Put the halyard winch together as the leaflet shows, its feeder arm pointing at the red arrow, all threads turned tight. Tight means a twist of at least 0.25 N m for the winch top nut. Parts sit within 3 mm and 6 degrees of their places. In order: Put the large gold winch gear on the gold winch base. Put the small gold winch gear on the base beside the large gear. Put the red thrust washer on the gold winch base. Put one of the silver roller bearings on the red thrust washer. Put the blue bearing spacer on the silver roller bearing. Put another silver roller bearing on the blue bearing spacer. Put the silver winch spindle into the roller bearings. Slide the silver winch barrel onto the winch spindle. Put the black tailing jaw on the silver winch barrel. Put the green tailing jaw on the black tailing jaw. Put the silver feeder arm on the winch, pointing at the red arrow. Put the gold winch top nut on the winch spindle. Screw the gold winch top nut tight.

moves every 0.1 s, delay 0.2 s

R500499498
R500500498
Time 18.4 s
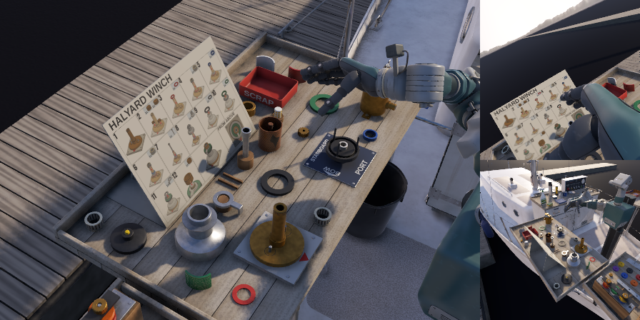C545 R542685484414549485479492597096t515488623i521606624m504606625r487607622l472604602e638711513

R500501497499499500500
R499502495497498499500
R498504492495497499500e504498499
R497507490493496498500e507498500
R497509487491495498500e507497499
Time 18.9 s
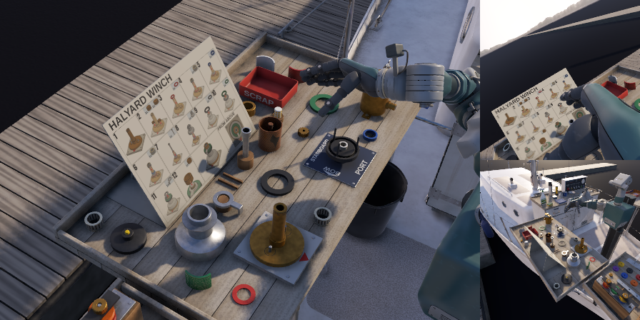C545 R542686483415549482477495597096t515488623i521606624m504606625r487607622l472604602e638711513

R497510485488495497500e507497500
R497510483486494497500e508498500
R497511481483494496500e508496500
R498512479480494495500e509496500
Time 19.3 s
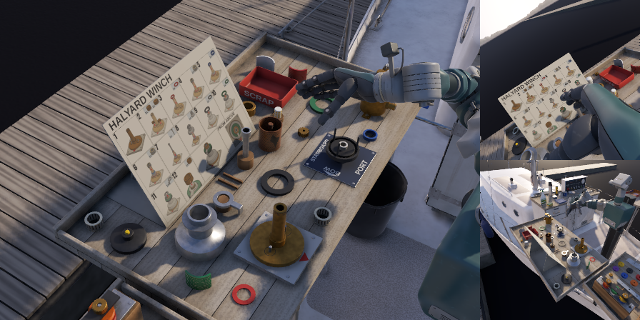C545 R540690477418548468470511595096t515488623i521606624m504606625r487607622l472604602e640710513

R500511477477494495500e510496499
R501509476474494494500e511495499
R502507476472495493500e512497500
R503504475469496493500e512497499
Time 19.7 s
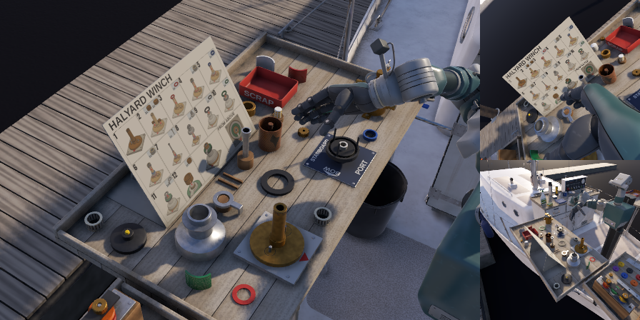C545 R540695467425539447463542583096t515488623i521606624m504606625r487607622l472604602e643708513

R504501476466498492500e515495499
R504496478463500491500e513493498
R504491480461501490500e512495498
R503487484459503489500e512497498
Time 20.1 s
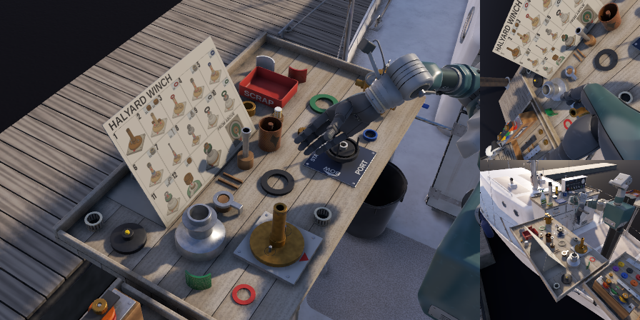C545 R541696457430515430466580550096t515488623i521606624m504606625r487607622l472604602e647705513

R501483490456505488500e513496497
R499479496454507487500e514495497
R497477504453508486500e515495497
R495476511452509485500e514497497
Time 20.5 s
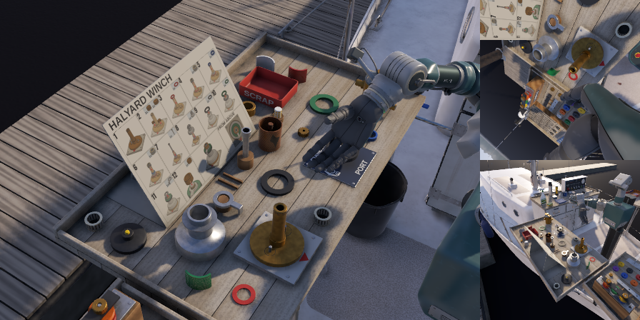C545 R542688452426481435482598492096t515488623i521606624m504606625r487607622l472604602e652703512

R492475520450511484500e514497497
R490477527449513484500e515496497
R489481535449514484500e516496497
R490486543448514484500e515499496
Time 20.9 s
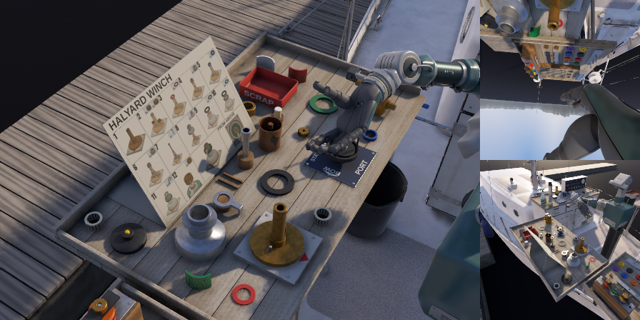C545 R538677460412463471494569428096t515488623i521606624m504606625r487607622l472604602e658701511

R490492549448515484500e514499496
R492499553448516485500e514499496
R495506555448516486500
R498514556448516486500
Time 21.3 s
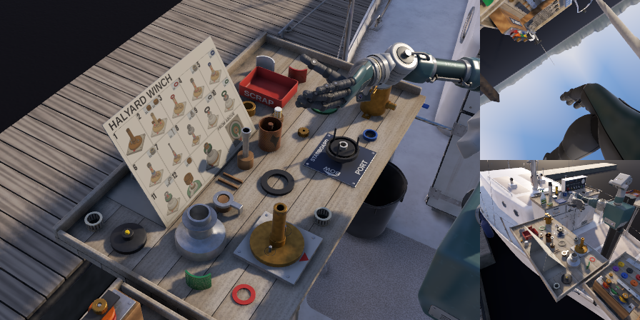C545 R534673483404480517483499402096t515488623i521606624m504606625r487607622l472604602e663700509

R502520555449516487500
R506524553451517488500
R509529548452517488500
R512533543454517489500
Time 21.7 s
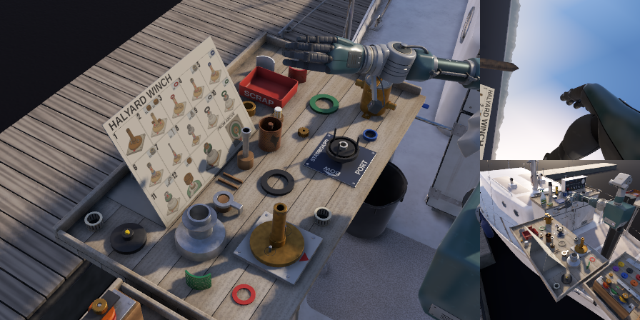C545 R534682509411523540456437437096t515488623i521606624m504606625r487607622l472604602e669700506

R516536538455516490500
R518538532457516491500
R519537526460516492500
R520536519462515493500
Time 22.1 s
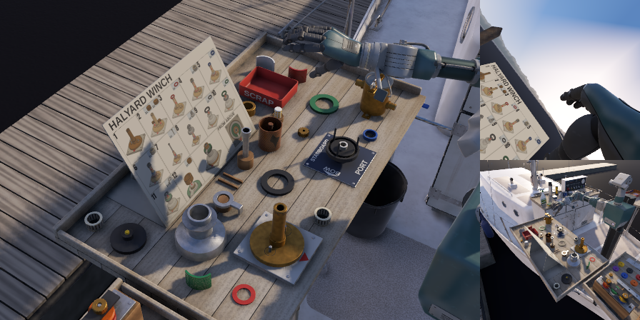C545 R541698528426561529437422503096t515488623i521606624m504606625r487607622l472604602e673699504

R520534514465514493500
R520532510467513494500
R518528506470512494500
R517525503473511495500
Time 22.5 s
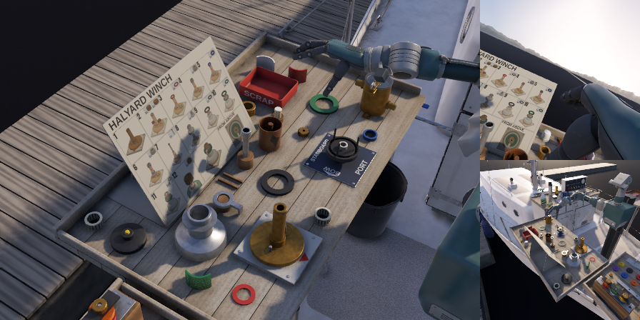C545 R550715535436577504437446556096t515488623i521606624m504606625r487607622l472604602e677699502

R515522500477510495500
R514518498480508496500
R512514497482507497500
R510512497486506497500
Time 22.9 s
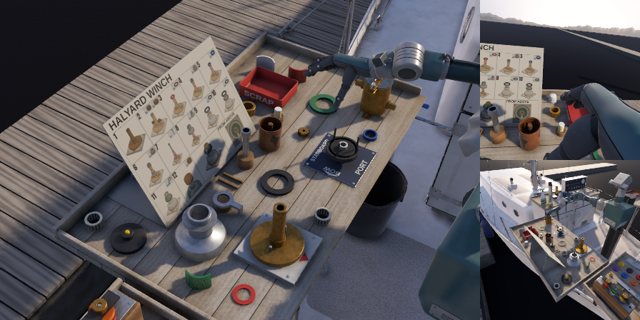C545 R558726536440578482446477581096t515488623i521606624m504606625r487607622l472604602e680700500

R507509497489505497500
R505506497492503498500
R503503497496501499500
hold
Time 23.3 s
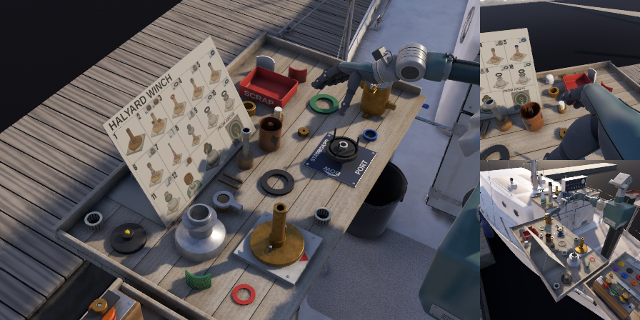C545 R562731535441575471453497588096t515488623i521606624m504606625r487607622l472604602e681700500

R500499498500500500500
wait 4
R500498497
hold
hold
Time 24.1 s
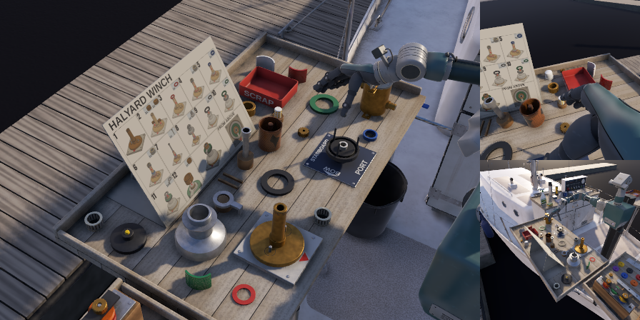C545 R562731535441575470453499588096t515488623i521606624m504606625r487607622l472604602e681700500

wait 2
Ri498500500m500487500r500495501
Ri496500500m500461491r500472499l501485506
Ri495500500m501444468r501440477l505454502
Rm502454454r502441452l507437478
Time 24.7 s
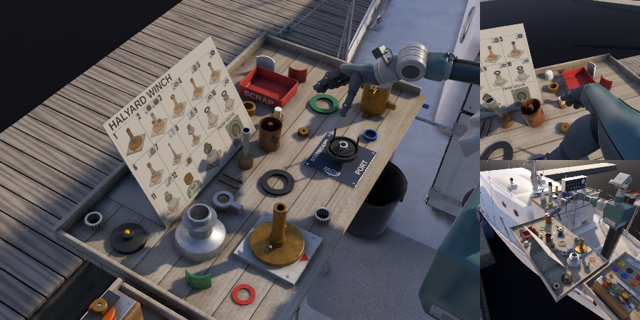C545 R562731534441575470453499588095t515488623i519606624m504590624r487597623l472601604e681700500

Ri498500500m502477460r505466447l506453454
Rm501494479r503492468l504481457
Rr500500492l500500479
Rr500500498l501500496
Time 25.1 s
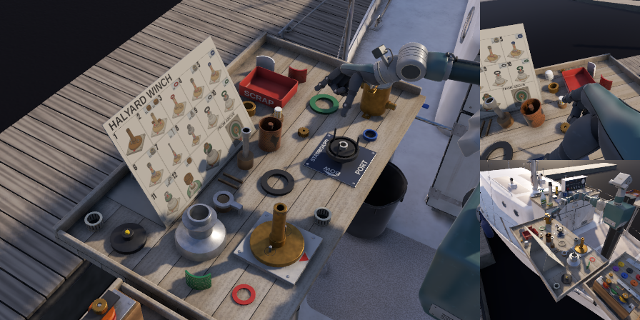C545 R562731534441575470453499588072t515488623i516605624m506544576r490540569l478538567e681700500

R500501499t500504501i500496501m500500499r499501498l501500497
R499506501t500510501i500490501
R497512504t500511501i500489501l500501498
R494520507t500513500i500487500
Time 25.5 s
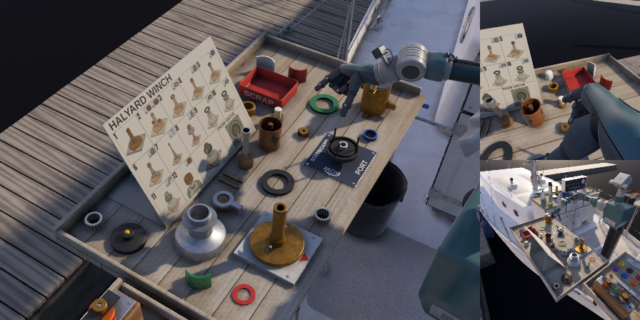C545 R562732535441575470453499588065t515492624i516600625m506544574r490540567l479539560e681700500

R493528511t500512500i500487500
R491534514t500513500i500487500
R489538516t500505500i500496500
R488539517501500501500t500516499i500486499m500500498r500500498l500500498
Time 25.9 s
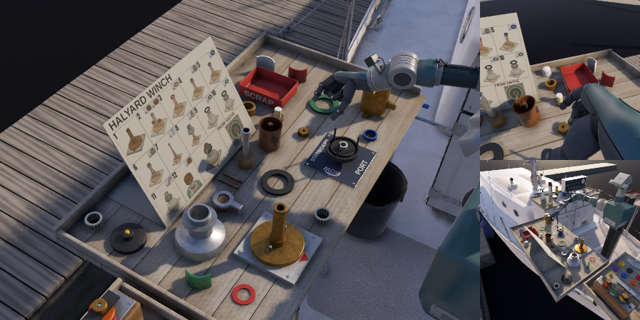C545 R558746541441575469453499588038t515510624i516582625m506544574r490541566l479539560e676701503

R488537516t500502500i500497500m500499500r500499500l501500500
R489533513t500502500m500500501l501500500
R490526509m500500501r500500501l500500501
R493519504
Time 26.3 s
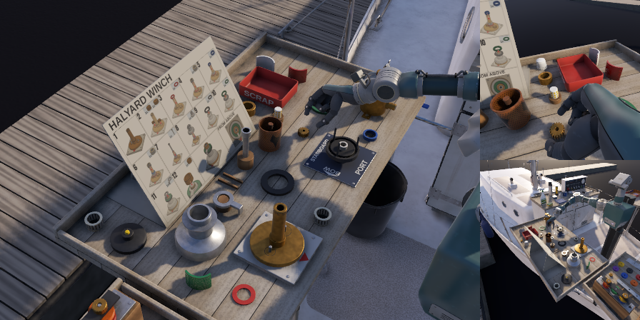C545 R554760548440574469453498588030t515515624i516577625m506543574r490540566l479539559e667705507

R497511500
R499504497
R500500498
hold
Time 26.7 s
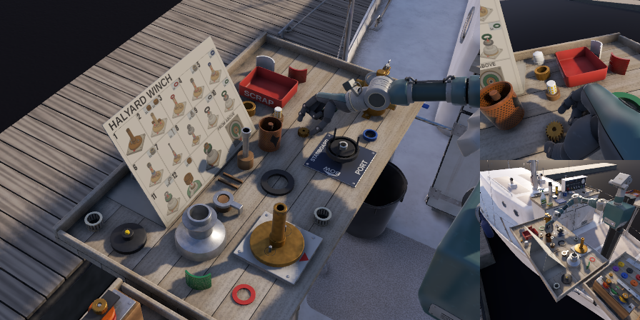C545 R552766549440574470453498588032t515515624i516578625m506544574r490540566l478539560e664707508

hold
R497504497500499500500t500505500i500496500
R495508496t500506500
R496509496i500495500
R498508497t500504500i500496500
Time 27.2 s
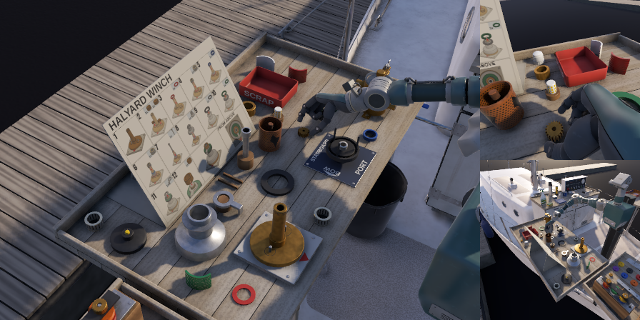C545 R551768549441574469452498588029t515517624i516577625m506544574r490540566l478539560e662708509

Rt500504500i500496500
R500501498i499496500
Rt499504500i499496500
Rt500504500i500496500
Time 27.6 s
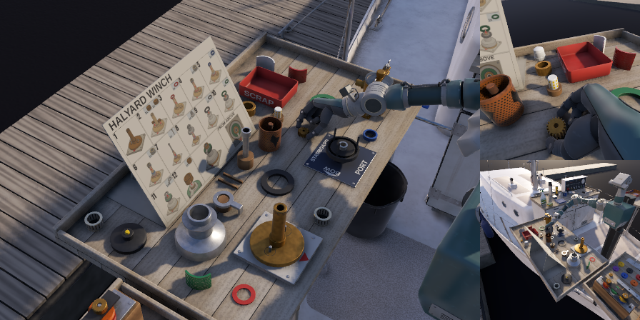C545 R550771549441574469452498588021t515522624i516572625m506544574r490540566l478539560e661709509

Rt500504500i500495500
Rt500501500i500499500
Rt500506499i500494499m500500499r500500499l501500499
Rt501511497i502489497m500500497r500500497l501500497
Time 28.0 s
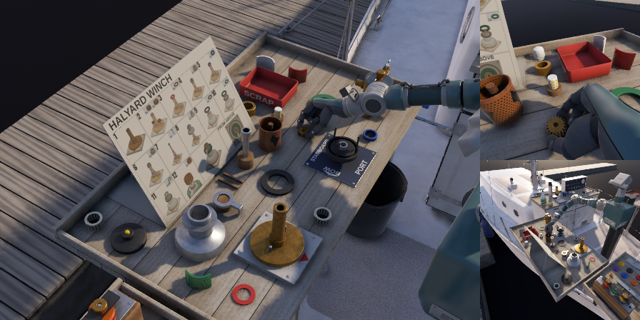C545 R550771549441574469452498588017t515524625i515569626m506543574r490540566l478539560e661709509

Rt501514496i502486496
R500497497m500500497r500500497l501500497
R499492496501499500500t501515496i501486496m500500497r500500497l501500497e499495501
R497487493501498500500m500500497r500500497
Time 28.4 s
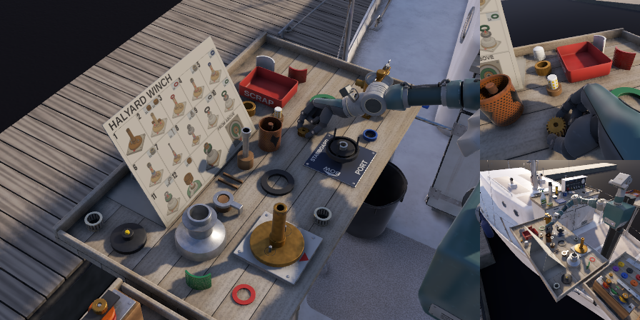C545 R550771549441574469452498588015t515526624i516568625m506544571r490540563l479539557e662709509

R494482486500497500500m500500497r500500497l500500498
R492479477500495500500m500500497r500500497l500500498
R490478467500492500500
R489478458500490500500m500500497r500501497l500501498
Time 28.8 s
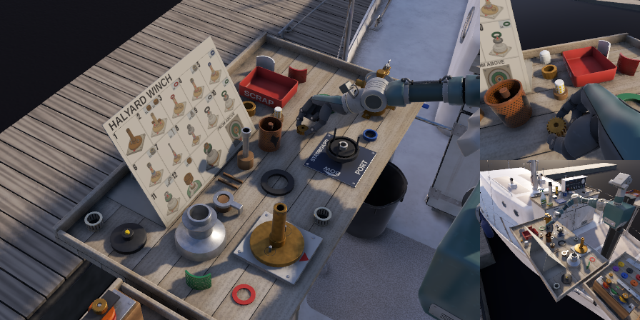C545 R548764544442575467448498585015t515526624i515567625m506544567r490540560l479539554e662706509

R489481454500489500500
R490485452500489500500
R490489451499489500500m500501498r500501499l500501499
R491492450499489500500
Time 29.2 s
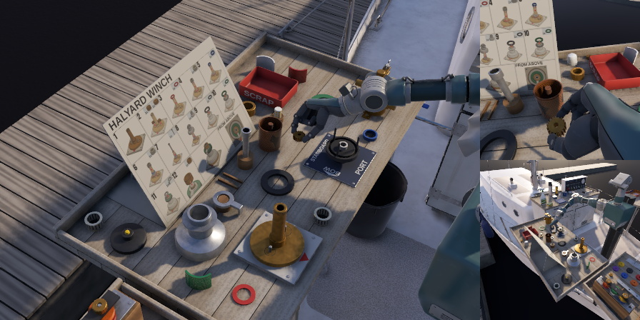C545 R543756525448575458435498576015t515526624i515567625m506544564r490541557l479540552e663705508

R492495449500489500500
R492497449500489500500r499502499l500501499e492499503
R492500449500489500500
R492501449500489500500
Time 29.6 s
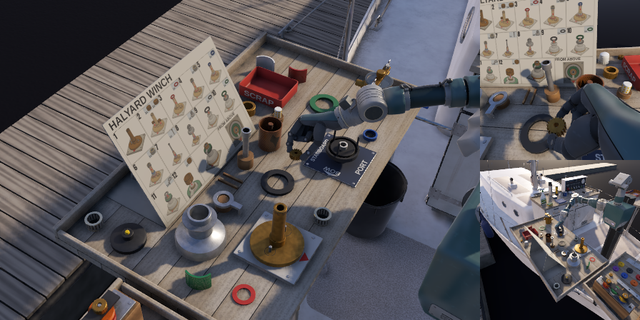C545 R539754504456575450424498565015t515526624i515567625m506545563r490542556l478541551e661705509

R493502449500489500500
R493502449500489500500
R493503449499489500500
R492503451500489501500
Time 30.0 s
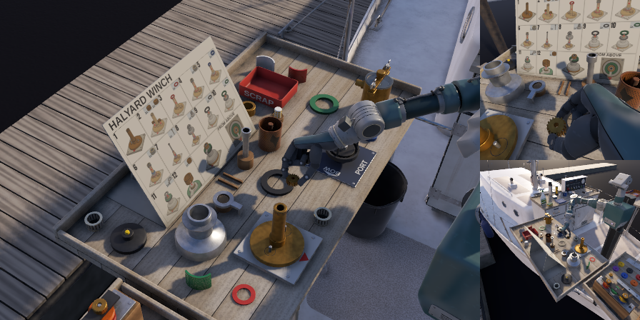C545 R536755482465575444414498551015t515526624i515567625m506545563r490543556l478542550e654707511

R492504455500491501500e476505503
R493505461500493500500
R494505472500495500500
R496505482
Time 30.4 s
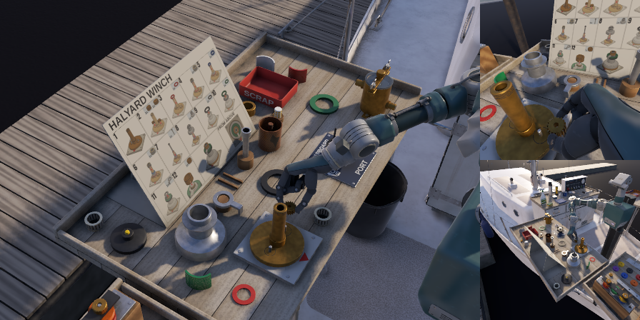C545 R532757463473575439408498539015t515526624i515567625m506545563r490543556l478542550e644710513

R498502491
hold
hold
hold
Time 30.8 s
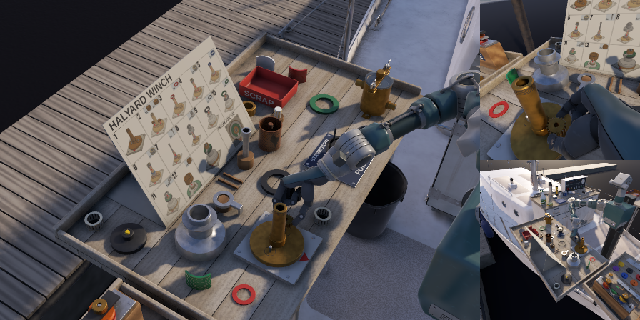C545 R531758458474575439407498537015t515526624i515567625m506545563r490543556l478542550e641712513

hold
hold
R501500499
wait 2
R500500499
hold
R500500498
R499501496
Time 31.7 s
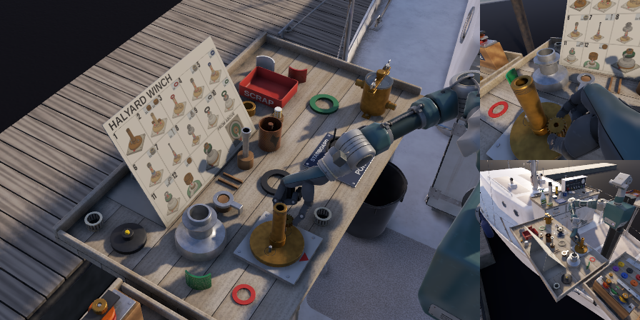C545 R531759459474575439407498537015t515526624i515567625m506545563r490543556l478542550e641712513

R498502495
R498502497
R499502498
R500503498
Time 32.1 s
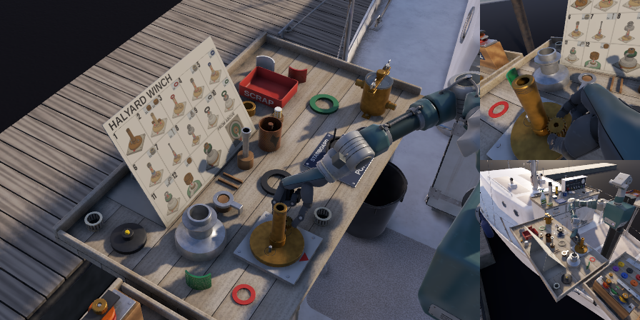C545 R530759458474575439407498537015t515526624i515567625m506545563r490543556l478542550e640713513

R500503498
R500503499
R500503499
R501503499
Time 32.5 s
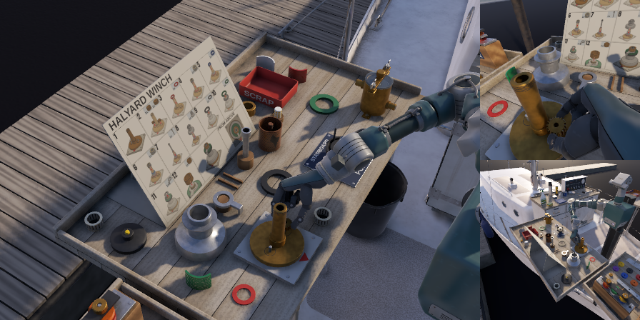C545 R530761458474574439407498537015t515526624i515567625m506545563r490543556l478542550e640714513

R500501498
hold
hold
R500501499
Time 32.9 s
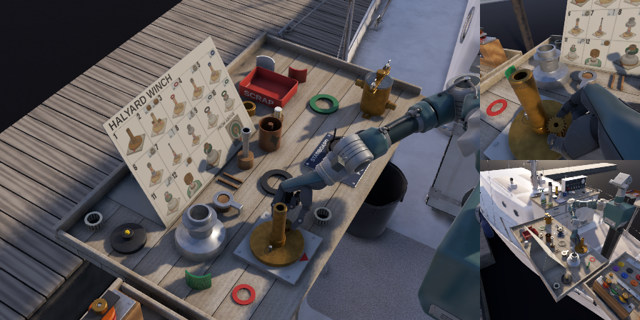C545 R530762458474575439407498537015t515526624i515567625m506545563r490543556l478542550e640714513

R500504499
R501507499
R500507498
R500505498
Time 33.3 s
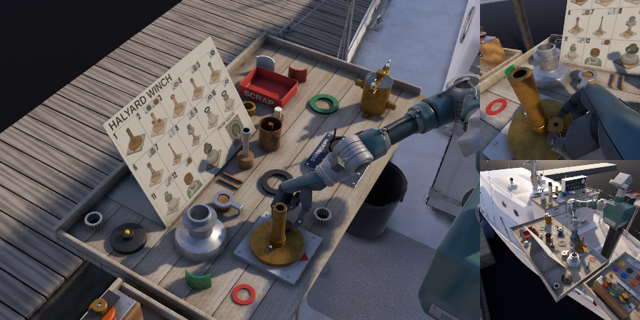C545 R530763458474575439407498537015t515526624i515567625m506545563r490543556l478542550e640715513

R500503498
hold
hold
R500500499501499500500t501511498i502489498
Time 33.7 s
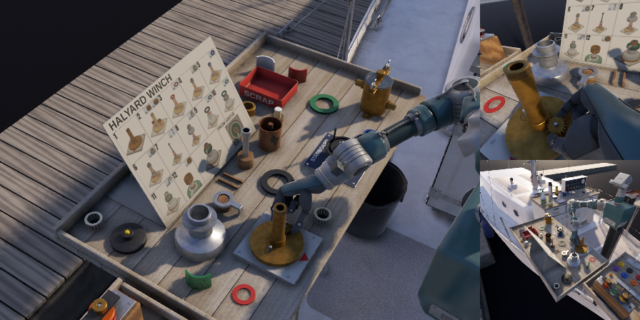C545 R530765458474574439407498537015t515526624i515567625m506545563r490543556l478542550e640716512

Rt500504499i500496499
R500499499500500500500t500499500i500501500
R501498499t500499500i500501500
R501495502501500500500t500498500i500502500
R502492508502499499500t500498500i500502500
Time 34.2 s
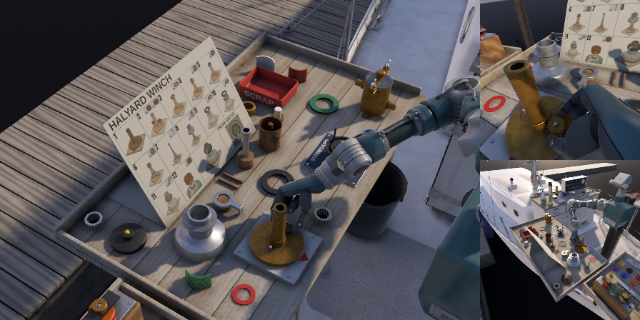C545 R530765458474575439407498537018t515524624i515569625m506545563r490543556l478542550e640716513

R503490517505497498500t500495500i500506500m500500502r500499501l500499501
R503488527508494497500t500495500m500499506r500499502l501497503
R502486536512492497500r500498506l500499504
R501484542514490496500m500500506r500499504l501498504
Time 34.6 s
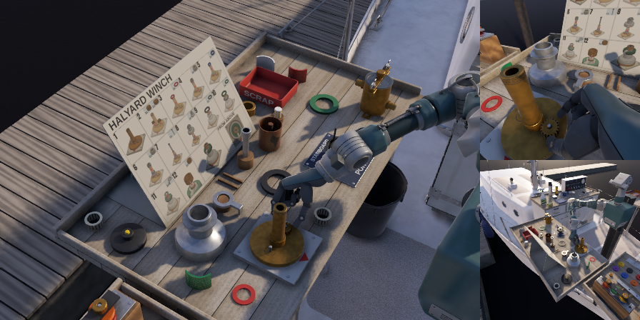C545 R532761466479580443405498532025t515520624i515574625m506544565r490542557l478541552e642709513

R501483544515489496500m500500506l501499505
R501482545515489497500r500498503
R501482546516489498500m500500503r500498503l500500503e499488501
R501482546516489498500r500499503l500500502
